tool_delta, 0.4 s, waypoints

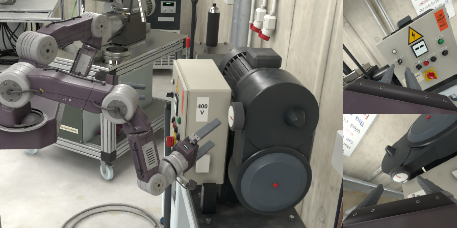R 157 661 1414, 70 -32 64, -6 87 49, 110. L -86 687 1833, 99 7 9, 2 68 -73, 35. Camera 1807, 2 39 92, 100 -4 0

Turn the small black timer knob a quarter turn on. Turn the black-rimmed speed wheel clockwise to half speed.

R500500500 L499500499
